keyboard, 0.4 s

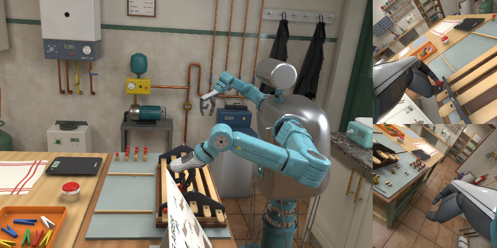R 141 467 1654, 1 99 -17, -100 0 -8, 14, tips 15 27 125, 15 67 126, 7 43 74. L 10 492 870, -1 98 18, 100 0 8, 3, tips 15 -33 124, 16 -60 125, 7 -44 67. Base. Camera 1516, 2 31 95, 100 -6 0

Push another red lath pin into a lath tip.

R> x1 L> d1 f30 s3 x3 thumb 0 -7 -2 index 0 7 -2 middle 0 0 -3
